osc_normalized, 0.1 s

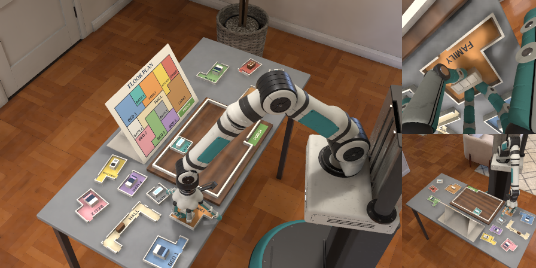R 559 153 25, 0 0 -100, 37 93 0, 22, tips 0 -19 146, 109 -35 133, 11 16 146, -11 16 146, -109 -35 133. Base. Camera 359 1071 1505, 11 -66 -75, -99 -17 0

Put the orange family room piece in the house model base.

[0.000, 0.002, 0.020, 0.000, 0.000, 0.000, 0.91, 0.000, 0.000, 0.000, -0.015, 0.005, 0.010, 0.000, 0.000, 0.000, 0.000, 0.000, 0.000, 0.015, 0.005, 0.010, 0.000, 0.000, 0.000]
